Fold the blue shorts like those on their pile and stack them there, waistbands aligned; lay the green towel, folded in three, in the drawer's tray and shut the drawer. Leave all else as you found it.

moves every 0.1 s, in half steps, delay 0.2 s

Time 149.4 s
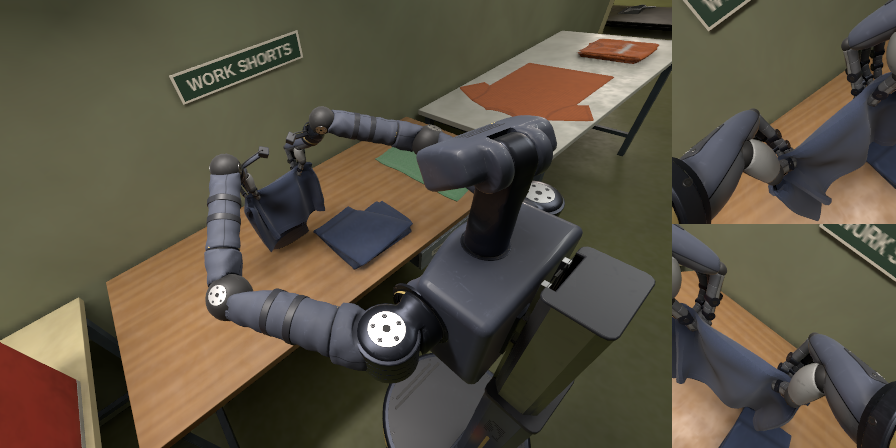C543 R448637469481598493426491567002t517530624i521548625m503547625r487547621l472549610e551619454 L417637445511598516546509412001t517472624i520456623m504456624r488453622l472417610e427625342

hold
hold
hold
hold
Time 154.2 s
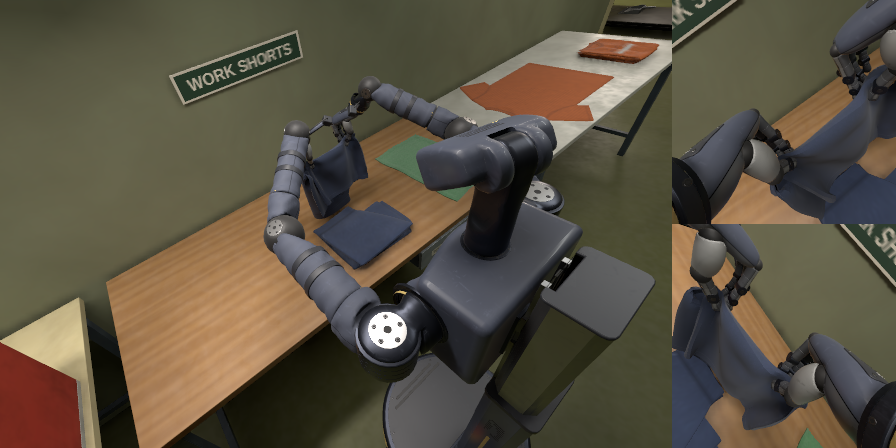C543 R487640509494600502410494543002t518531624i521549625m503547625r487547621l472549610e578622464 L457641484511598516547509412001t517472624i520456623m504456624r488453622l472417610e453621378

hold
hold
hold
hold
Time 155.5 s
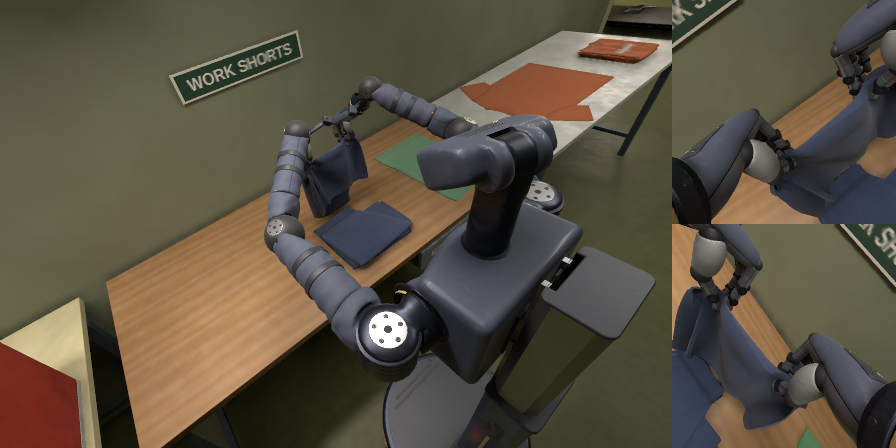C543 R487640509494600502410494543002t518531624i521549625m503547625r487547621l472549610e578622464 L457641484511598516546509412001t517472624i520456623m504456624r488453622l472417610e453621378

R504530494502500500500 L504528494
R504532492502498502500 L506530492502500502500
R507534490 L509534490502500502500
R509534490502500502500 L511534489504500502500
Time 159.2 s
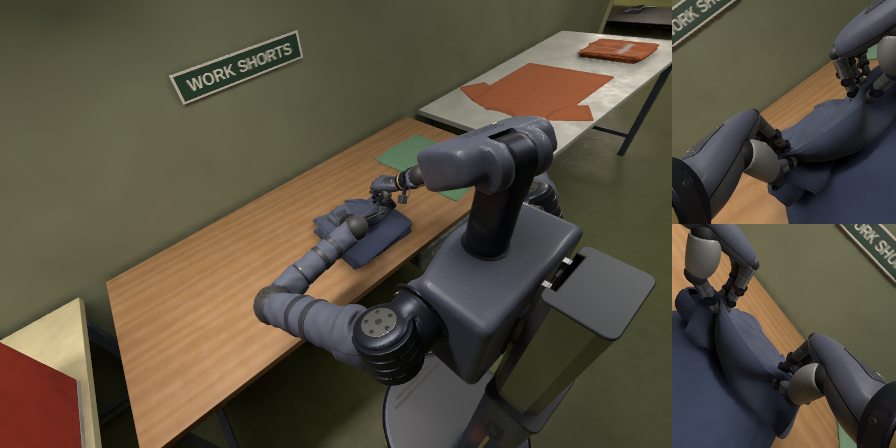C543 R512689476475594523415468542002t518532623i521549625m503548626r487547621l472549610e626650456 L483690452494592538542537417001t517471624i521455624m504456624r488453622l472417610e439657355

R522524473500506508500 L522526473504500504500e504516492
R522522473500506508500 L522522473504500502500e504518492
R520520475500506508500 L520522473504500502500e506520492
R519518477500506508500 L520520475504500502500e506518494
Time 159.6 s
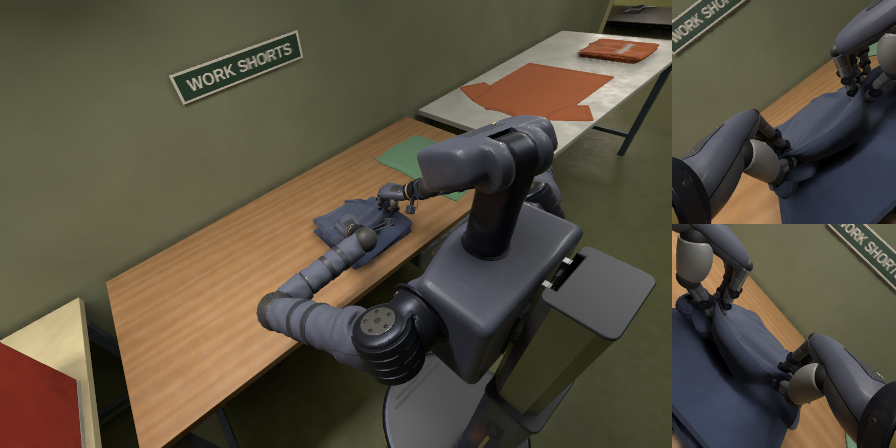C543 R517694471470592524419462545002t518532623i522549625m503548626r487547621l472549610e631652452 L487695446491591541541541418001t517471624i521455624m504456624r488453622l472417610e440661353

R517518477498504506500 L519518477504500502500i497521488
R517516479498504506500 L517514477502500502500
R513510483500504506500 L513510481502500502500
R509506489 L509508489
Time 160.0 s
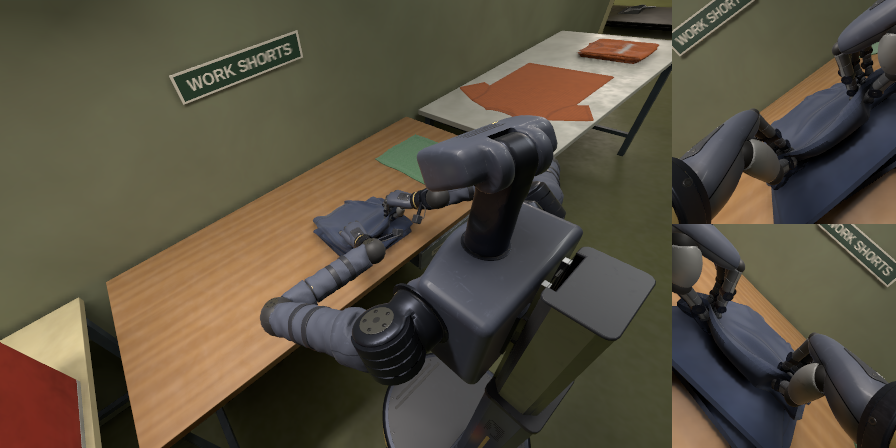C543 R521699466466591525423458548002t518532623i522549625m503548626r487547621l472549610e636654449 L491699441490589544540544420001t517471623i521455624m504456624r488453622l472417610e441665351

hold
hold
hold
L500500498
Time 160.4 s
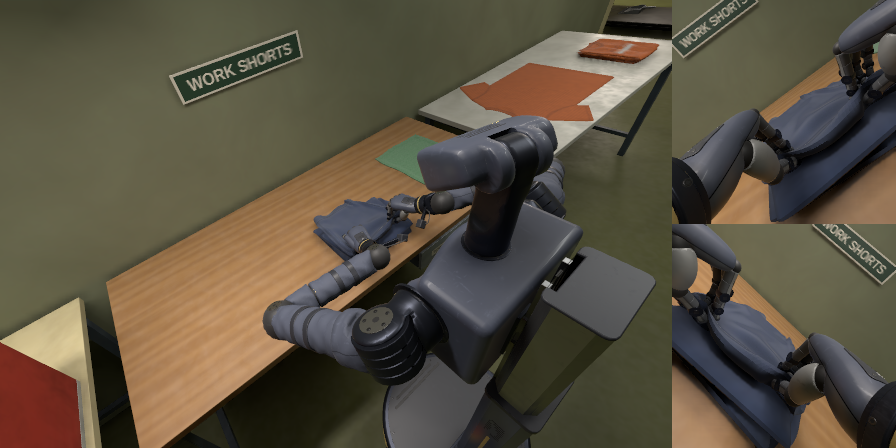C543 R523700463464590525425456550002t518532623i522549625m503548626r487547621l472549610e638655447 L493701439489589545540545420001t517471624i521455624m504455624r488453622l472417610e442667351

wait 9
R500500496500502502500 L502500494
R502500492500502504500 L505500490502500502500
R505500490502502504500 L507502486504500504500
R507500488502502504500 L507502484
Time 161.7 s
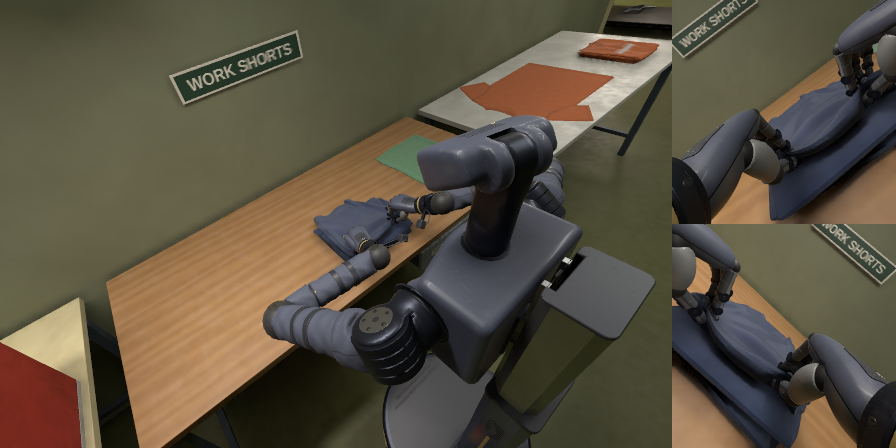C543 R523700463464590525426456550002t518532623i522549625m503548626r487547621l472549610e638655447 L493701438489589545540545420001t517471624i521455624m504455624r488453622l472417610e442667351

R507500488502502506500 L507500482504498502500
R507500486502502506500 L509500483504500502500
R507500488502504506500 L509500483504500504500
R507502488502504506500 L507500484504500504500e502502500
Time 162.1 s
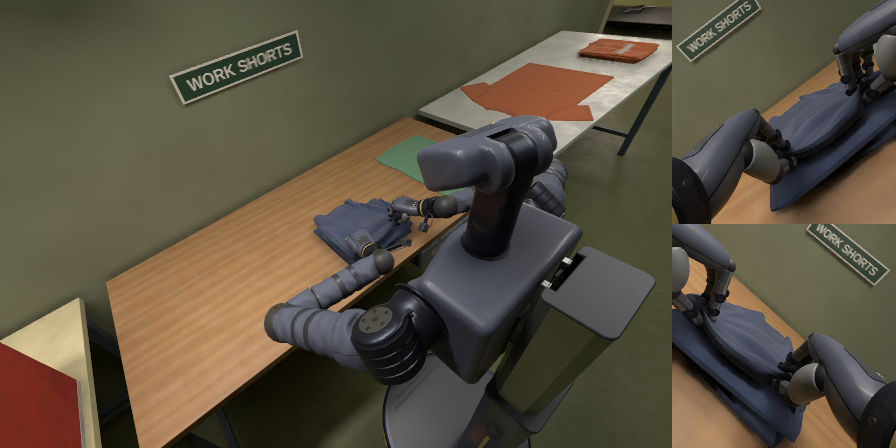C543 R524700461461588527428452551002t518532623i522549625m503548626r487547621l472549610e640656445 L495701436486587547539549422001t517471623i521455624m504455624r488453622l472417610e442669350

R507502490502502506500e504498496 L507500486504500502500
R504500492 L505498490504500502500
R502500494 L502500492
L502500496
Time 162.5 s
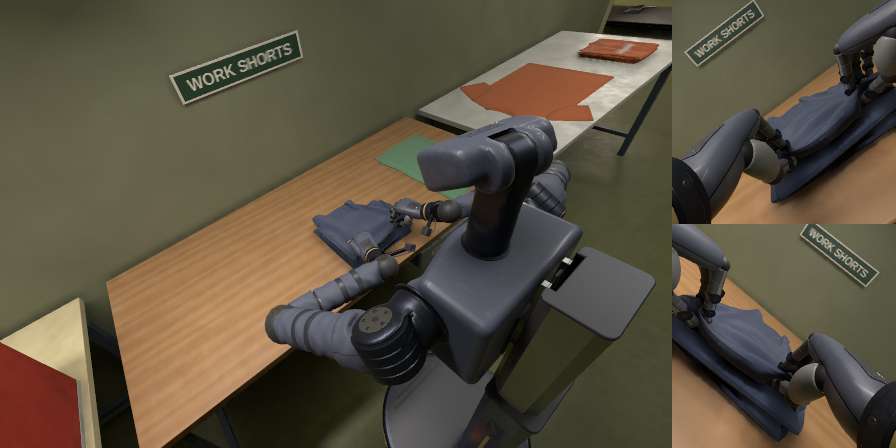C543 R525700459458586529431449552002t517532623i522549625m503548626r487547621l472549610e641656444 L496701433484585550538552423001t517471623i521455624m504456624r488453622l472417610e442670349

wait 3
Rt503539481i496476487m503488493r500501500 Lt503463483i497519489m501508495r500499500
Rt501526490i499492496m501500497r499510502l499507501 Lt501475491i499505497m500496499r499490501l500501500
Rt498501499i500514501m501518501r499523501l498521501 Lt499499499i500483502m500482501r499475502l500503500
Rt497484501i500524500m501527501r499525500l501527500 Lt498513501i500471501m500470502r499475500
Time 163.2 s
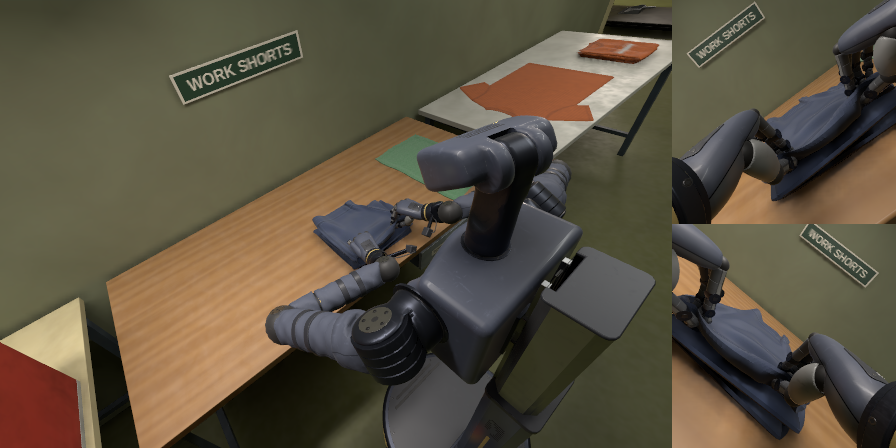C543 R525700458458586529431449551002t517532623i522549625m502548626r487547622l472549610e641656444 L496701432484585550537552424001t517471623i521455624m504455624r488453622l472417610e443670349

Rt498480501i499523499m502522499r501516499l502520499 Lt498518502i500473500m500475501r501485499l500502499
Rt499483501i499516498m501513498r501510499 Lm500485500r501491499
Rt500495501i499506500m500504499l501504499 Lt499505500i500495499m500496499
Ri500501500 Lm500499500
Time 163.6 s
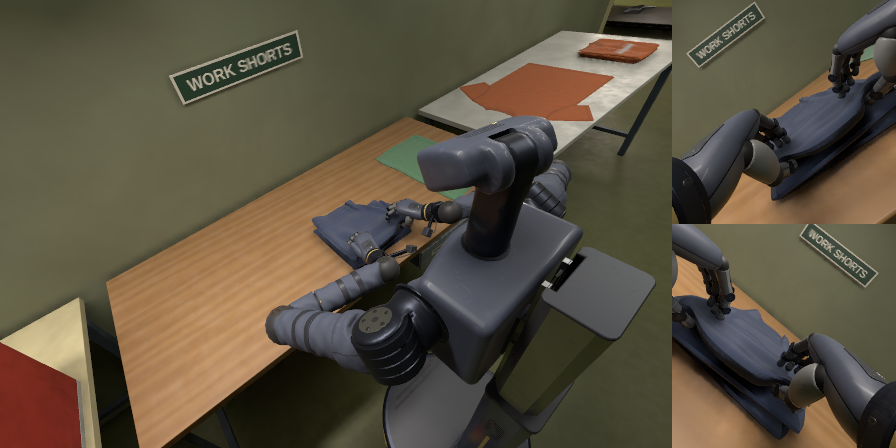C543 R525700458458586529431449551036t515521624i522572626m504573626r487573622l472576610e641656444 L497701432484585550537552423036t515479624i521428626m504427626r487427622l472420610e443670349

Rt500502500 Li500501500
hold
Lt500499500
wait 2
R500498500 L500498500
R502496498 L500496498
R502494498 L502494498
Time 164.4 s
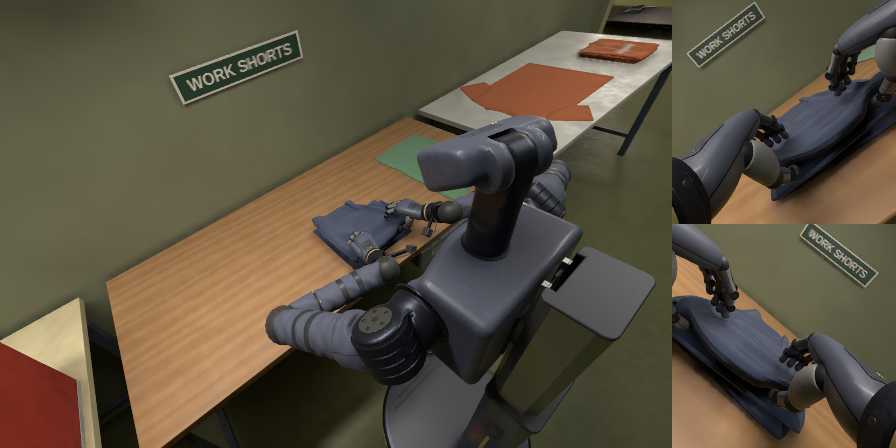C543 R525700458458586529431449552045t515517624i521577625m504577625r487578622l473580609e641656444 L496701432484585550537552424045t515483624i521423625m504423625r488423622l472420609e443670349

R502494498 L502494498
R500494498 L502496498
R500496498 L500496498
R500496498 L500496498
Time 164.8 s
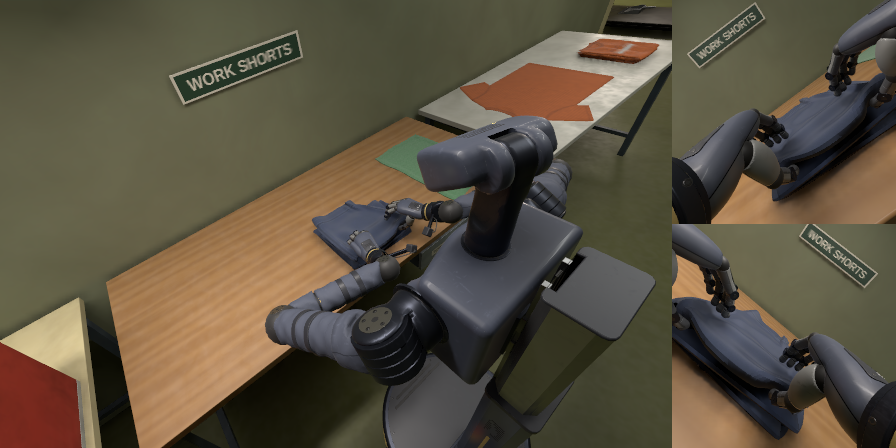C543 R526699458458586529431449552045t515517624i521577625m504577625r487578622l473580609e642655444 L497700432484585550538552424045t515483624i521423625m504423625r488423622l472420609e443670349

R502494498 L502494498
R502494498 L502494498
R502496498 L502496498
L500498498
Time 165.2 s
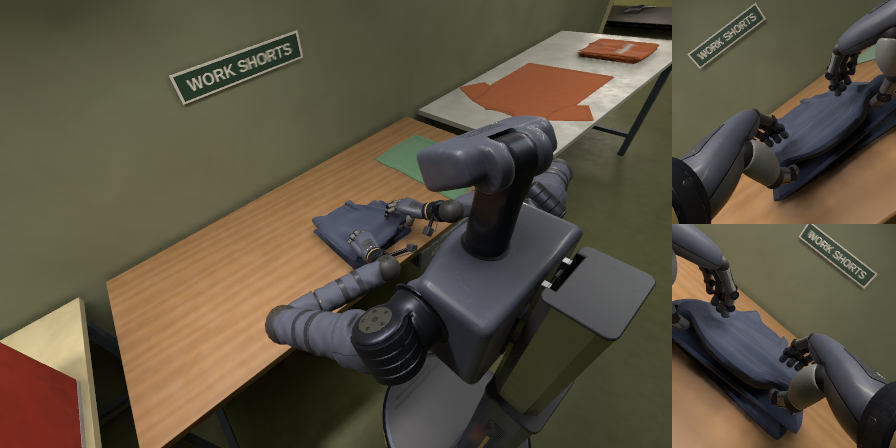C543 R526699458458586529431449552045t515517624i521577625m504577625r487578622l473580609e642655444 L497699432484585550538552424045t515483624i521423625m504423625r488423622l472420609e443670349

R500498500
hold
hold
R509486490502502502500 L505484490
R517470485 L509470483
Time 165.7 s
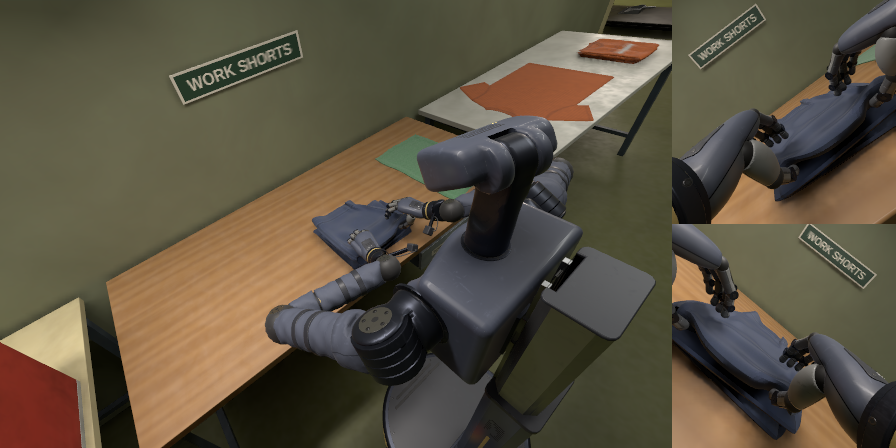C543 R526698457458586529431449552045t515517624i521577625m504577625r487578622l473580609e642655444 L497698431484585550537552424045t515483624i521423625m504423625r488423622l472420609e443670349

R519458491498500496500 L505458482496498500500e495482512
R514452503495500490500 L499454490490498497500e493472518
R511446517491502485500 L488450497482496495500e491466519
R508444527487502481500 L480448501478496495500e491464517
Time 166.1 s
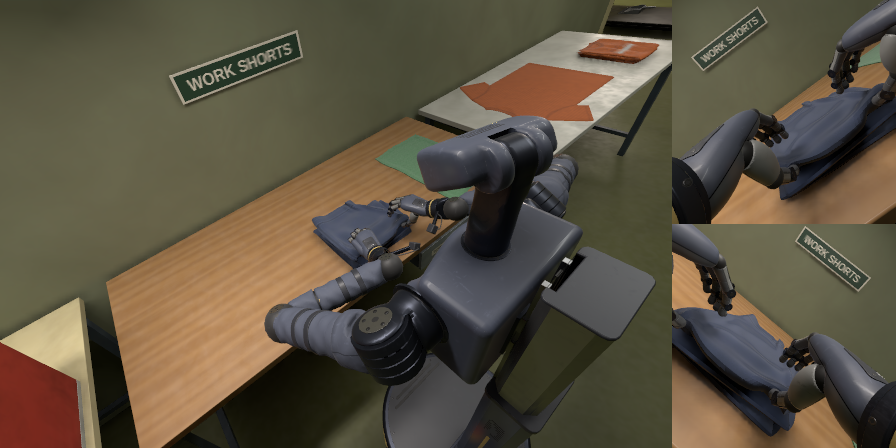C543 R529693456458586529431449552045t515517624i521577625m504577625r487578622l473580609e645650444 L498693428484585549538552423045t515483624i521423625m504423625r488423622l472420609e442668350

R508440535485500479500 L474446502476496495500e489460515
R510438539485500477500 L470446502476494495500e489458515
R511440543485500479500 L466446506476494495500e489454515
R509444545487500481500 L463446508476496495500
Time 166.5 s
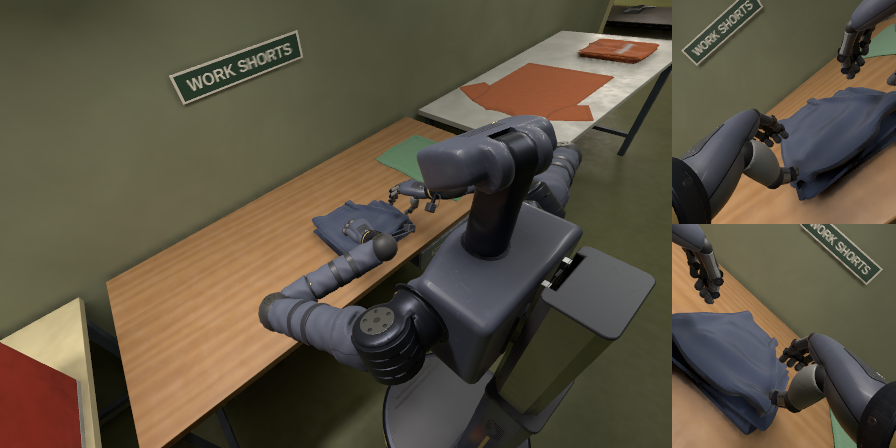C543 R531681461470593522426462556045t515517624i521577625m504577625r487578622l473580609e645642446 L495682428486592536542538418045t515483624i521423625m504423625r488423622l472420609e440661354

R507450549487500483500 L461446510478498493500
R507452551487500483500 L459448514481500491500
R505456554489500485500 L455452517483500491500
R503460556491500487500 L453456519485500491500
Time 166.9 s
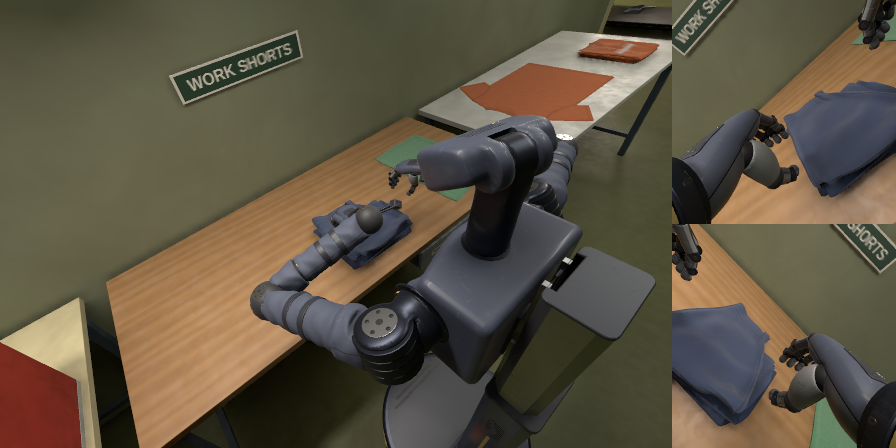C543 R534669470483598513422479559045t515517624i521577625m504577625r487578622l473580609e641638449 L487671429489598519546522414045t515483624i521423625m504423625r488423622l472420609e437651356

R503464556491500487500 L453460521485500491500
R503468552491500487500 L455464523486500493500
R501474548493500490500 L459468522488500493500
R501480542494500492500 L465474518490500495500
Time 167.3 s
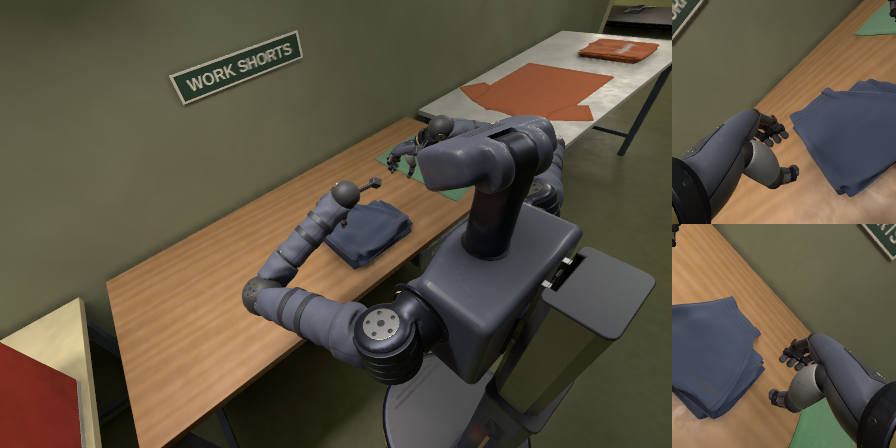C543 R535660482493600505421492560045t515517624i521577625m504577625r487578622l473580609e634638454 L478661432496600507547508412045t515483624i521423625m504423625r488423622l472420609e435645356

R500488526 L477484511494500498500
hold
hold
hold
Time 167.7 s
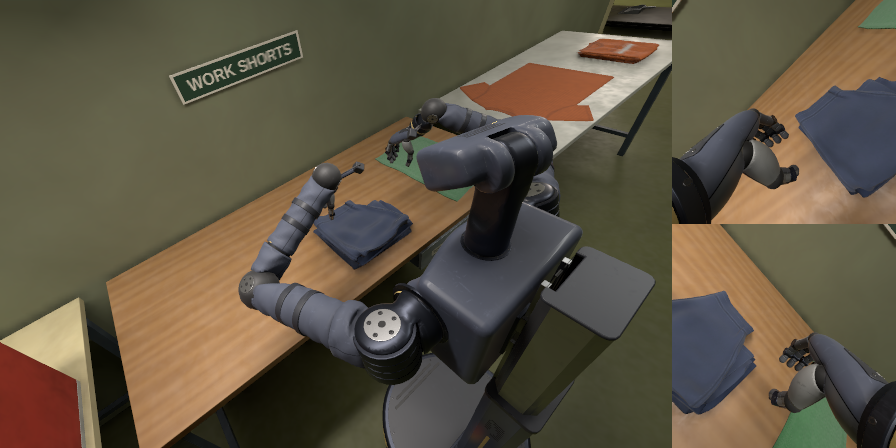C543 R536656490499600500420499560045t515517624i521577625m504577625r487578622l473580609e628637457 L471656436500600499546500411045t515483624i521423625m504423625r488423622l472420609e435641357

hold
R500502500
R500502500
R500502500
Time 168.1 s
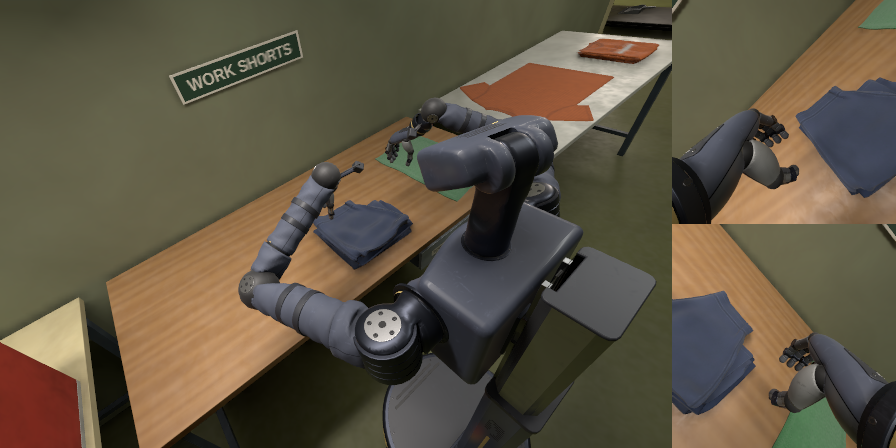C543 R536656490499600501420499560045t515517624i521577625m504577625r487578622l473580609e628637457 L471656436500600500547500411045t515483624i521423625m504423625r488423622l472420609e435640357

hold
hold
hold
L501508522500506498500
L503516544502512498500
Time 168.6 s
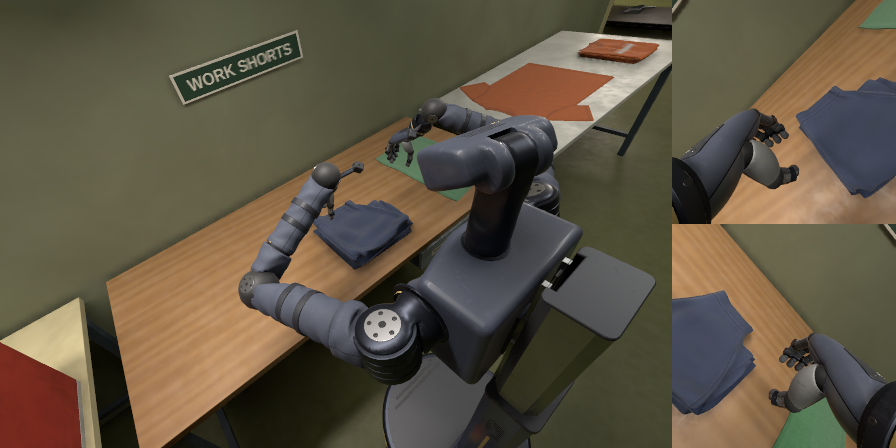C543 R536656490499600501420499560045t515517624i521577625m504577625r487578622l473580609e628638457 L471656436500600500547500411045t515483624i521423625m504423625r488423622l472420609e435641357

L505524558502516498500
L504530564502518498500
L506536566502522498500
L506542568504524496500
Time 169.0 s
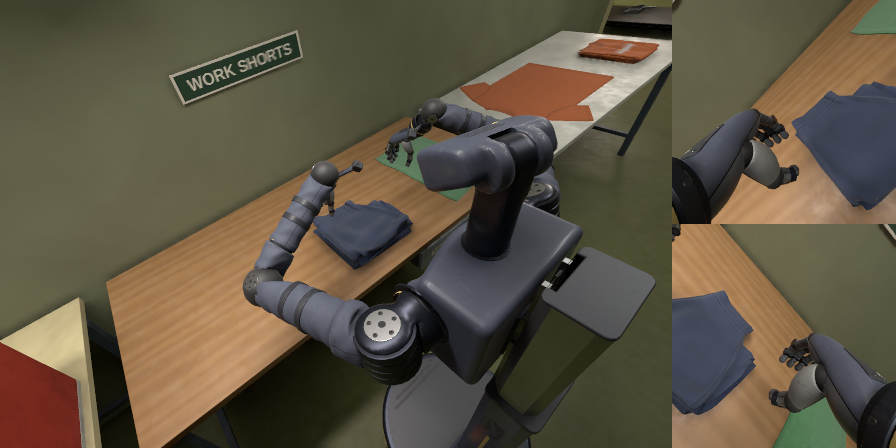C543 R536656490499600501420499560045t515517624i521577625m504577625r487578622l473580609e628638457 L471659444501600500540500408045t515483624i521423625m504423625r488423622l472420609e437642360

L506546568504524496500e523516523
L506550566504524496500e523516521
L508556561504526498500
L509560555504526496500
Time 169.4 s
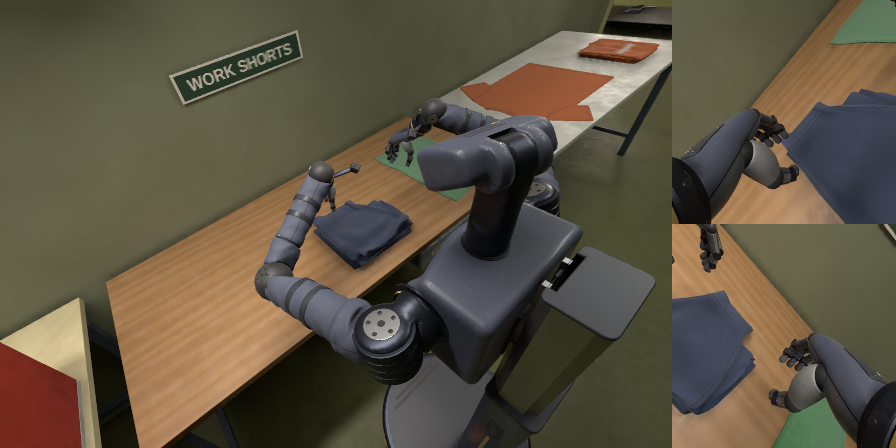C543 R536656490499600501420499560045t515517624i521577625m504577625r487578622l473580609e628638457 L472667458503600501524500403045t515483624i521423625m504423625r488423622l472420609e442645365

L509560551504526496500
L509562545504524496500
L510562537504518498500
L508562531
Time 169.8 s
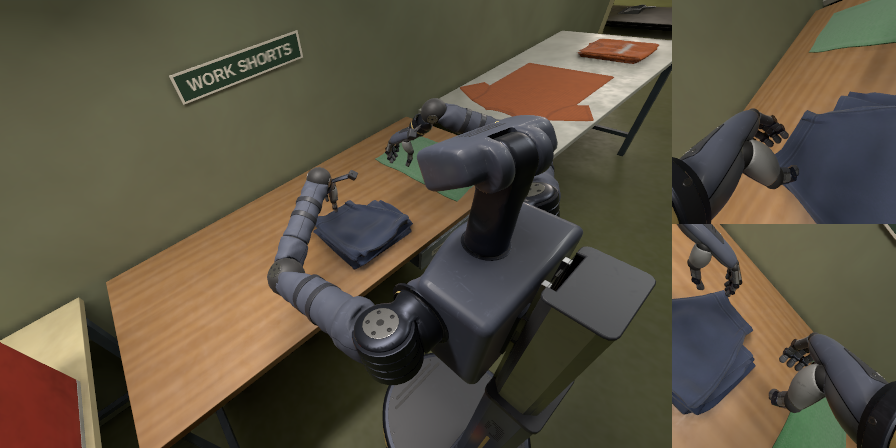C543 R536656490499600501420499560045t515517624i521577625m504577625r487578622l473580609e628638457 L474680470506600502505502400045t515483624i521423625m504423625r488423622l472420609e448650370

L509562525502504500500
L509562521
L507558514
L505550510
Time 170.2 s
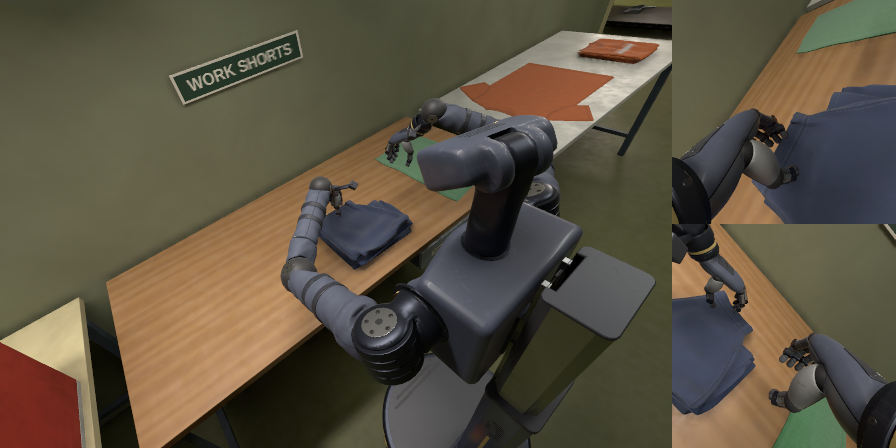C543 R536656490499600501420499560045t515517624i521577625m504577625r487578622l473580609e628638457 L476693477507600503497503400045t515483624i521423625m504423625r488423622l472420609e455655374

L502528506
L502508502
hold
hold
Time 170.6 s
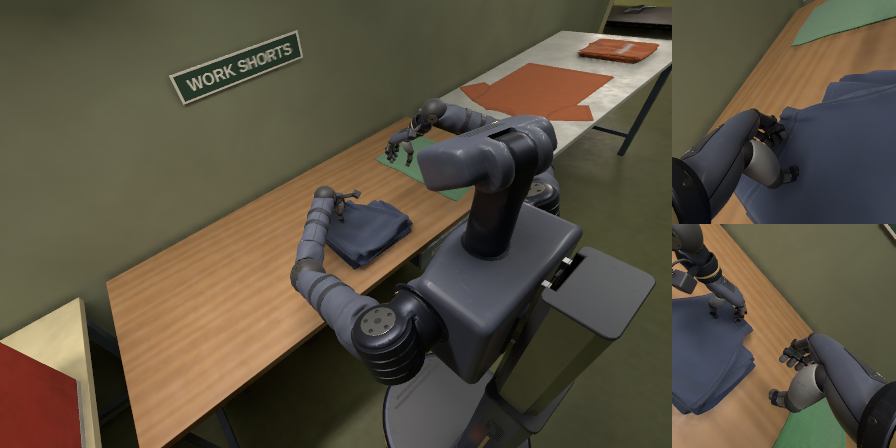C543 R536656490499600501420499560045t515517624i521577625m504577625r487578622l473580609e628638457 L477703480507600503496504400045t515483624i521423625m504423625r488423622l472420609e459659375

hold
L500502500t501500500
L500504500
hold
L500504500
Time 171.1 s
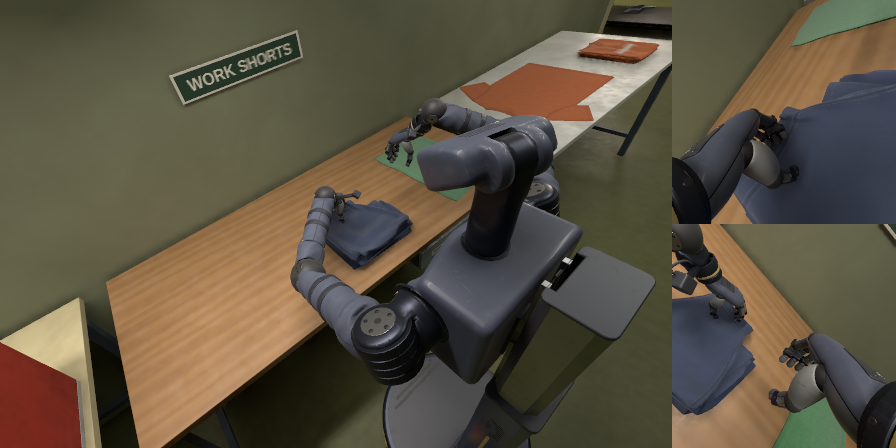C543 R536656490499600501420499560045t515517624i521577625m504577625r487578622l473580609e628638457 L477703480507600504496504400045t515483624i521423625m504423625r488423622l472420609e459659375

hold
L500506500t500500501
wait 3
L500504500
Lt501500500
Lt501500499
hold
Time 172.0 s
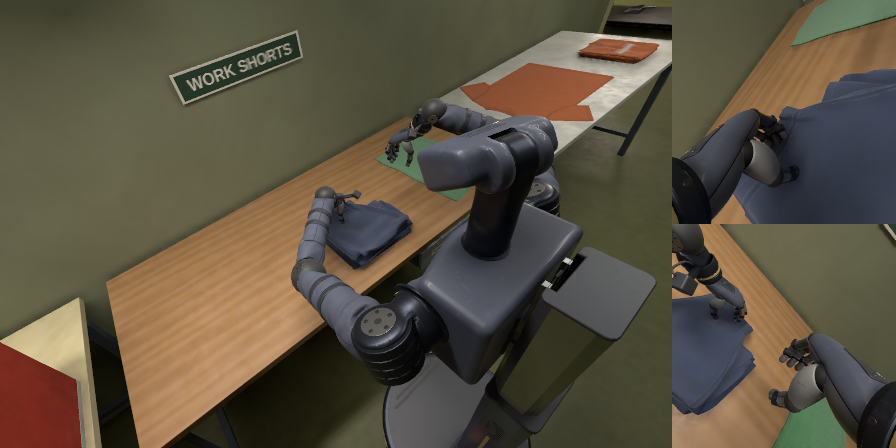C543 R536656490499600501420499560045t515517624i521577625m504577625r487578622l473580609e628638457 L477703480507600503496504400045t515483624i521423625m504423625r488423622l472420609e459659376

hold
Lt501500500
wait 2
L498504496500498500500
L498504492500496500500
L497504488500496500500
L497504488500496500500
L497504488500496500500m500501500
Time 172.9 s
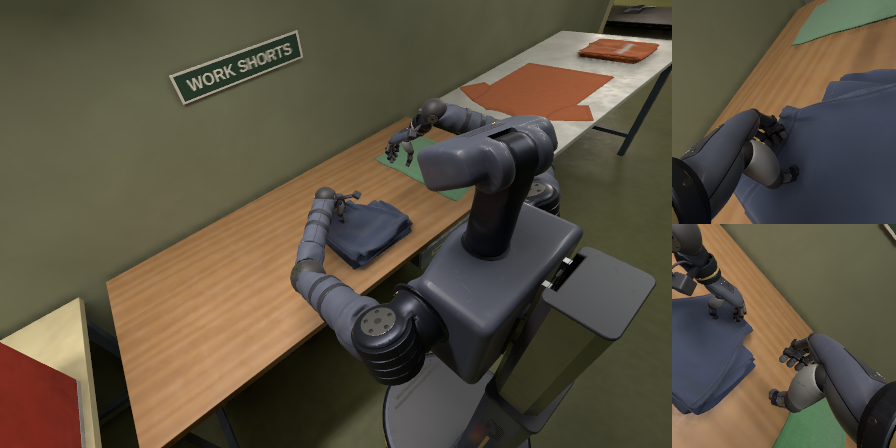C543 R536656490499600501420499560045t515517624i521577625m504577625r487578622l473580609e628638457 L477703480507600504498504400044t515482624i521423625m504423625r488422622l472420609e459659375

L497504488500496500500t501503501
L497504488500496500500t500504501m500501499
L497504490498496500500t500505501
L497504490498496500500t500506501
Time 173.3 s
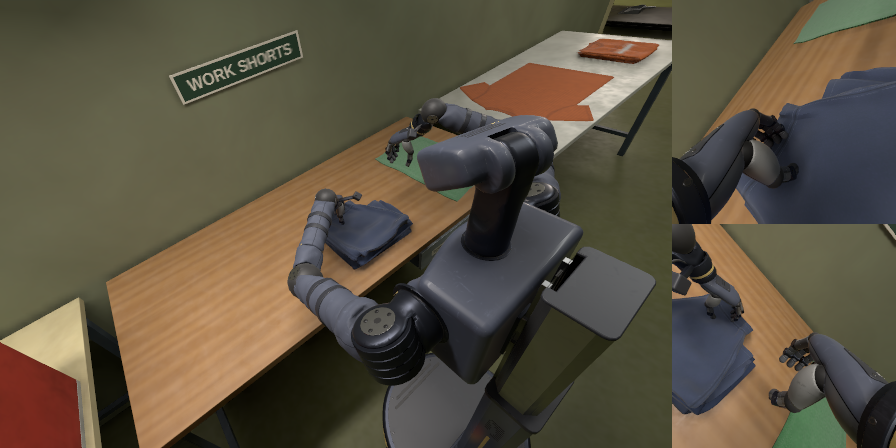C543 R536656490499600501420499560045t515517624i521577625m504577625r487578622l473580609e628638457 L477703477507600504500504400042t516480624i521423625m504423625r488422622l472420609e457660373

L495504488500496500500
L495504488500496500500t500506500
L497506488500496500500t500506500m500500501
L498506492t499506500
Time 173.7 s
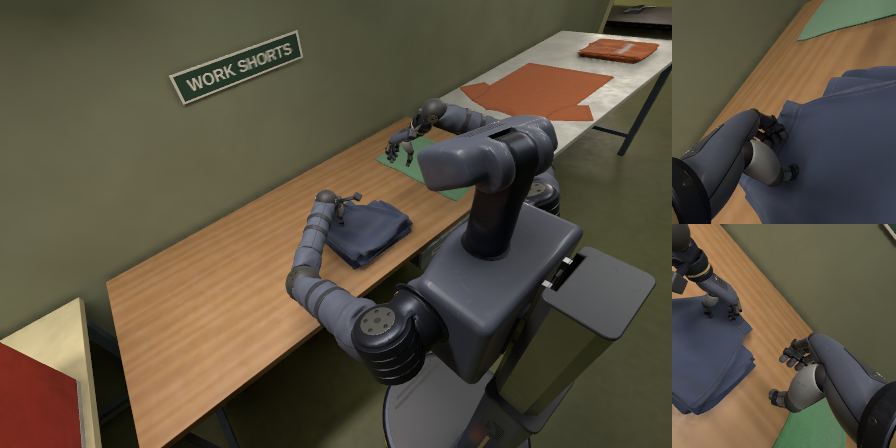C543 R536656490499600501420499560045t515517624i521577625m504577625r487578622l473580609e628638457 L476703476507600504503504400043t516481625i521423625m504424624r488422622l472420609e455661371

L498504496500498500500t499506500
hold
Lt499506500
L498500498m500499500
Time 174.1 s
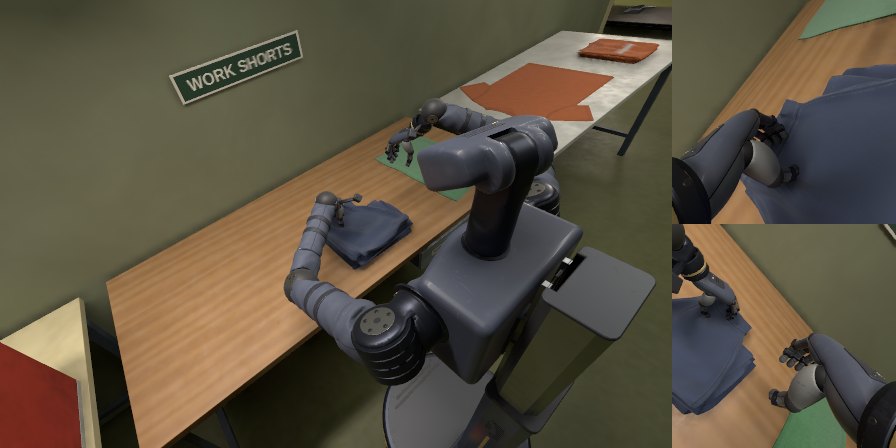C543 R536656490499600501420499560045t515517624i521577625m504577625r487578622l473580609e628638457 L476703474507600505505504400044t515482624i521423625m504424625r488422622l472420609e454662370

L498480496500506500500
L496458496500510500500
L496442498500508500500t500501501
L496438494498504502500t500497500
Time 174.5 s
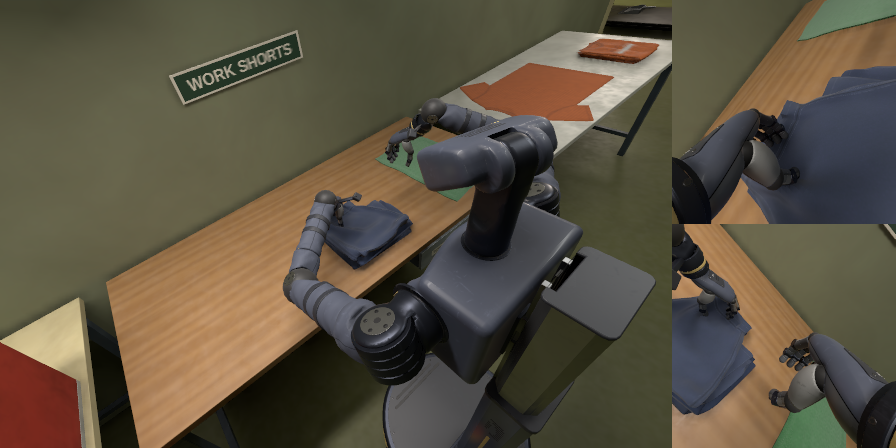C543 R536656490499600501420499560045t515517624i521577625m504577625r487578622l473580609e628638457 L476701474507600504503504400049t515487624i521423625m504423625r488422622l472420609e454661370

L493434488498494502500t501496500
L489434481498486502500t500496500
L486434471498480502500t500498500e475470488
L482434461498478502500e469468482
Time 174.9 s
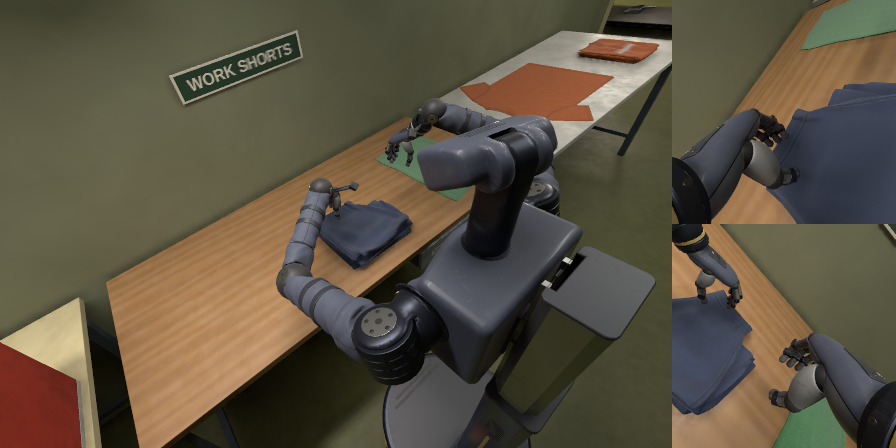C543 R536656490499600501420499560045t515517624i521577625m504577625r487578622l473580609e628638457 L475688472506600503503503400047t515485624i521423625m504423625r488422622l472420609e451656370

L477434449498478502500
L472436440496478502500
L468442430496478502500
L465446424496480502500
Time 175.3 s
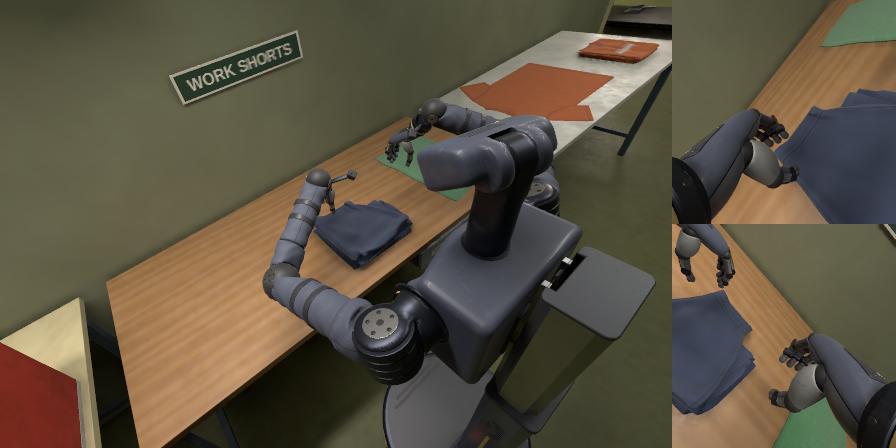C543 R536656490499600501420499560045t515517624i521577625m504577625r487578622l473580609e628638457 L470674463504600503519502402045t515483625i521423625m504423625r488422622l472420609e445650366

L463452418496480502500
L461458414498480502500
L461466412498482502500
L461474414496484502500e466486438
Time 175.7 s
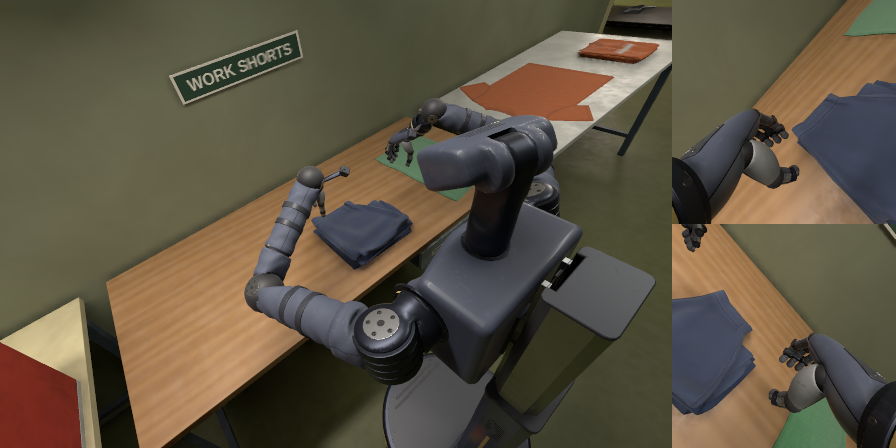C543 R536656490499600501420499560045t515517624i521577625m504577625r487578622l473580609e628638457 L463663446502600502534501406045t515483625i521423625m504423625r488422622l472420609e437646357

L465480420496486502500
L468484430496488502500
L482494459
L493498486498498500500
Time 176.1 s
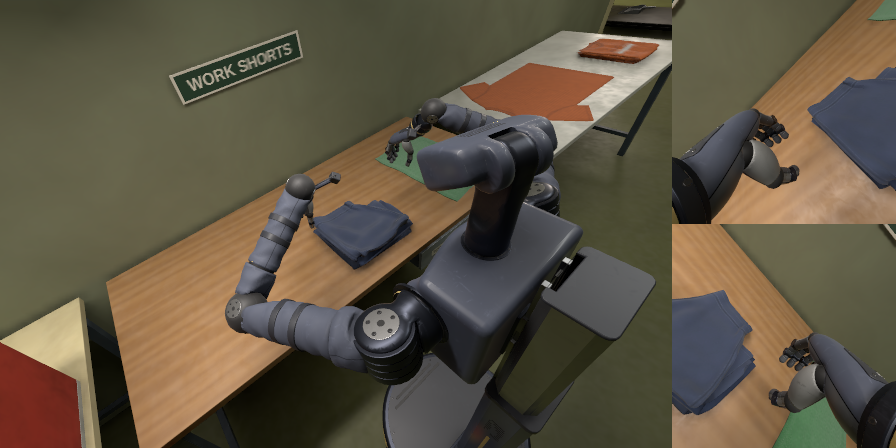C543 R536656490499600501420499560045t515517624i521577625m504577625r487578622l473580609e628637457 L455657429500600501545501411045t515483625i521423625m504423625r488422622l472420609e429643344

L500500500
hold
hold
hold
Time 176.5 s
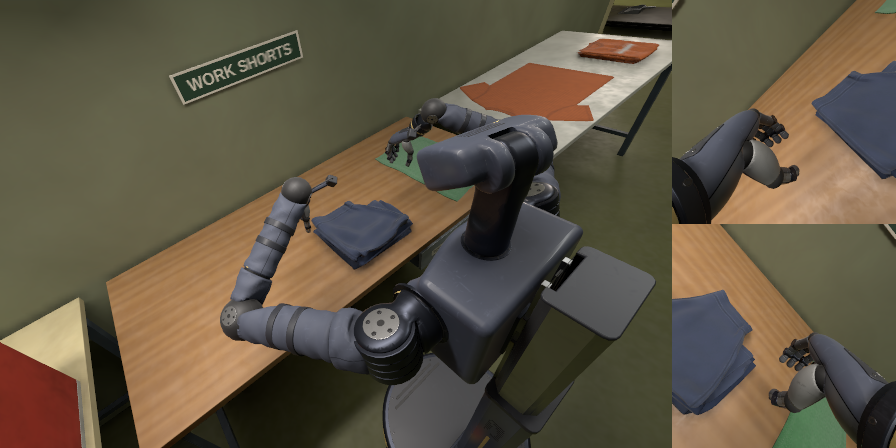C543 R536656490499600501420499560045t515517624i521577625m504577625r487578622l473580609e628637457 L453657425500600500547500412045t515483625i521423625m504423625r488422622l472420609e428643340

B500500502
B499500507
B497500515
B496500524
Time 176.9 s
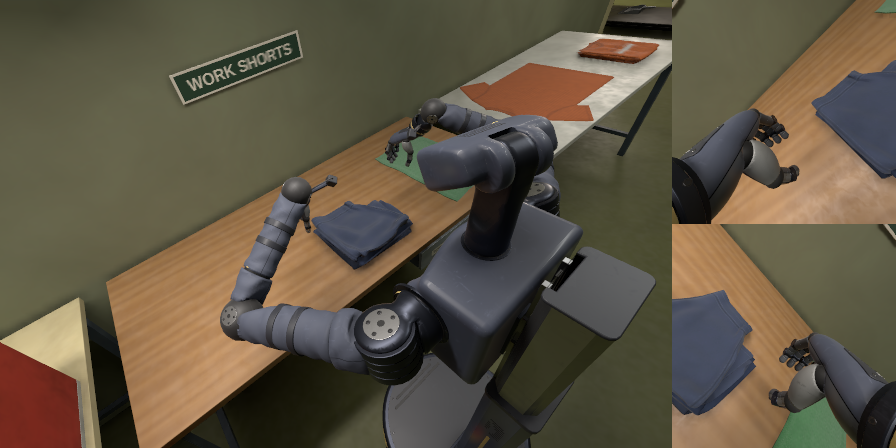C543 R536656490499600501420499560045t515517624i521577625m504577625r487578622l473580609e628637457 L453657425500600499547499412045t515483625i521423625m504423625r488422622l472420609e428643340

R498498496500500498500 L498500496 B495500532
B494500540
L498500498 B493500547
R498500500 B492500554
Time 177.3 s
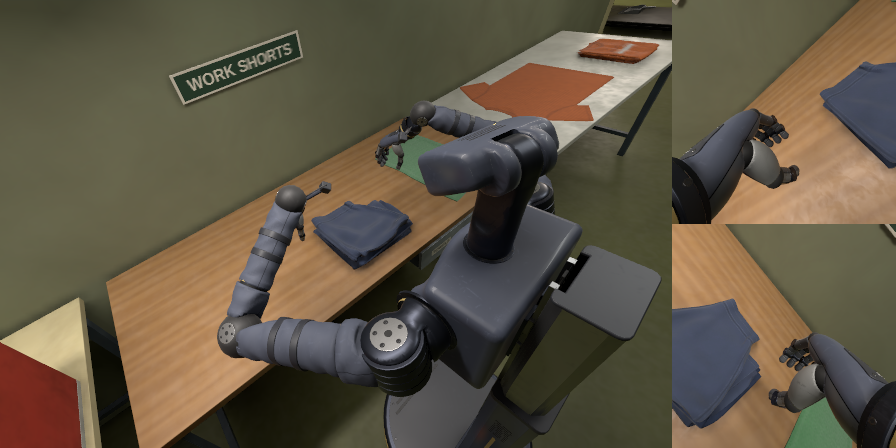C543 R525656486500600501416499554045t515517624i521577625m504577625r487578622l473580609e621637460 L447657415500600499554499416045t515483625i521423625m504423625r488422622l472420609e429643331

B490499560
B489499565
B489499569
L500500498 B488499574
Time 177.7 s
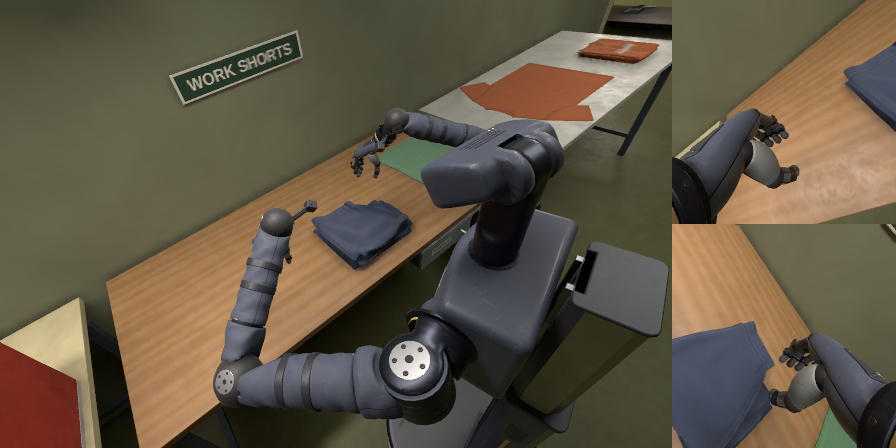C543 R503657476500600500408500539045t515517624i521577625m504577625r487578622l473580609e603638466 L438657393500600499567499426045t515483625i521423625m504423625r488422622l472420609e433643308

R500500500 B487499578
L500500498 B487499581
B487499583
B487499584
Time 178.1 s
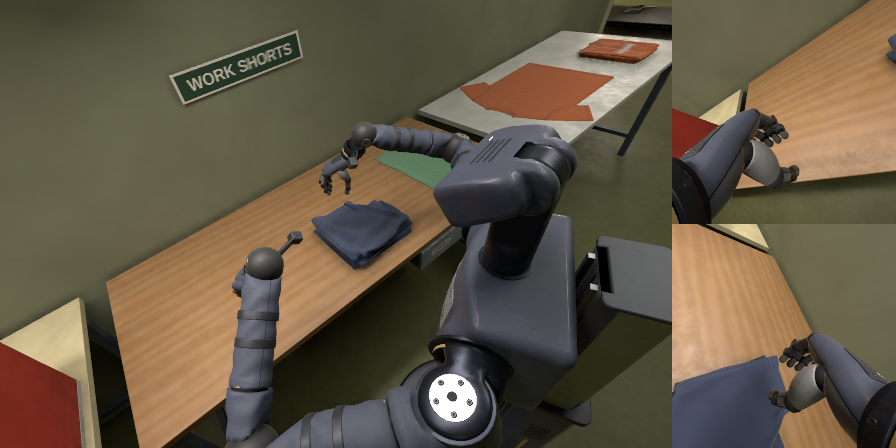C543 R476656456500600501402500518045t515517624i521577625m504577625r487578622l473580609e577638469 L432657361501600500582499442045t515483625i521423625m504423625r488422622l472420609e446643277

L500500500500498500500 B486499585
B486499585
B487499584
L502498498 B487499581
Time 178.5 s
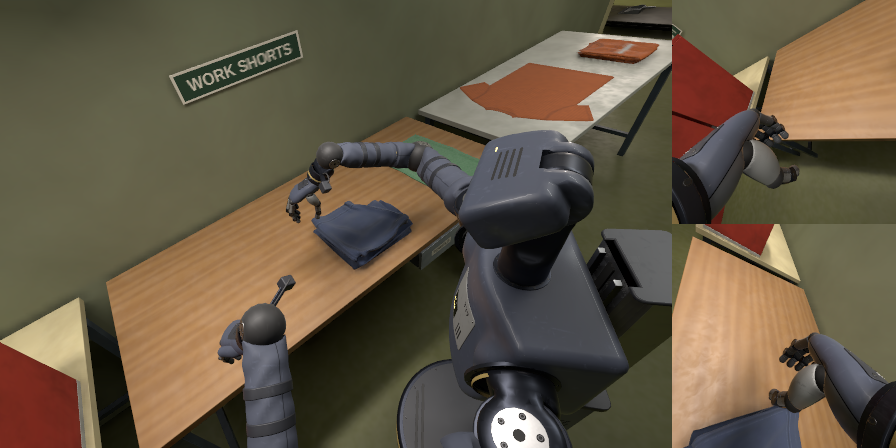C543 R453656428500600501400500493045t515517624i521577625m504577625r487578622l473580609e547638465 L433657324501600500594499465045t515483625i521423625m504423625r488422622l472420609e467643247

B487499578
R500500500 B488499575
L502498502 B489499571
B490499566
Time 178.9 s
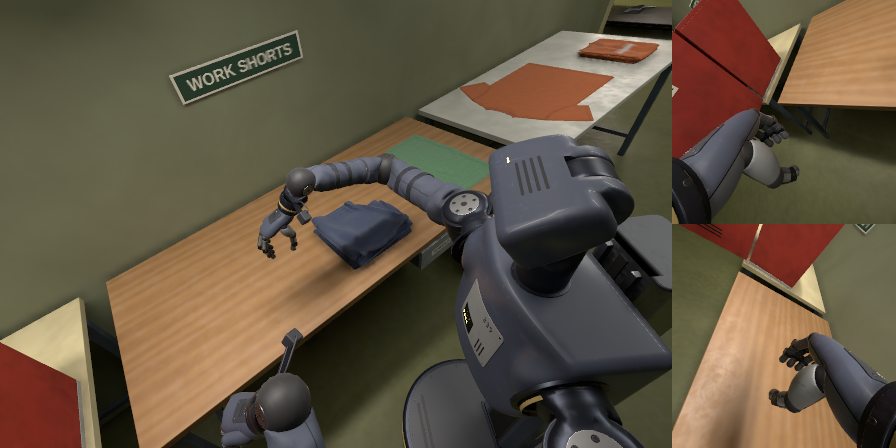C543 R438656396500600501405500470045t515517624i521577625m504577625r487578622l473580609e520638454 L444657290501600500599499488045t515483625i521423625m504423625r488422622l472420609e495643223

B490499561
B491499555
R502500502 L500500502 B492499548
B494499540
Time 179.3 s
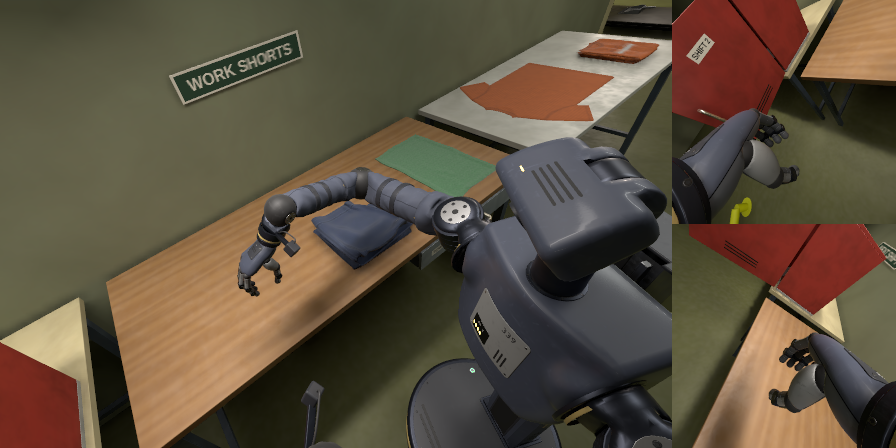C543 R431656368500600500412500452045t515517624i521577625m504577625r487578622l473580609e500638440 L457657266501600500600499508045t515483625i521423625m504423625r488422622l472420609e522643209

R500500504 B495499533
L498500502500502500500 B496499525
B497499518
R502500502 L500500502 B499499509
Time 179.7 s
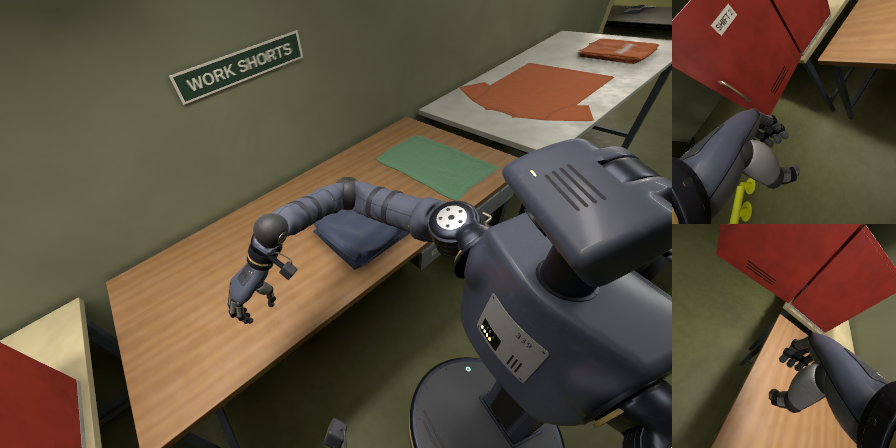C543 R430656351499600500418500442045t515517624i521577625m504577625r487578622l473580609e490637430 L467657253501600500598499519045t515483625i521423625m504423625r488422622l472420609e540643204

B498499503
L498500502 B492499500
R500500502 B484499500
B475500498
